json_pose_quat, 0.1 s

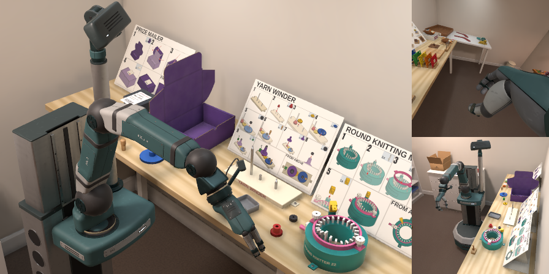R 659 0 310, 23 36 -91, 84 -54 0, 37, tips 15 21 124, 21 73 126, 4 73 126. Base. Camera 1282 -971 1313, -53 67 -52, 78 63 0
{"arm": {"position": [0.659, 0.000, 0.310], "rotation": [0.105, -0.856, -0.470, -0.189], "gripper": 0.037, "thumb": [0.015, 0.021, 0.124], "index": [0.021, 0.073, 0.126], "middle": [0.004, 0.073, 0.126]}, "base": [0.000, 0.000, 0.000]}

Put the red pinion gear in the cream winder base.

{"arm": {"thumb": [0.016, 0.021, 0.124]}, "base": [0.000, 0.000, 0.099]}
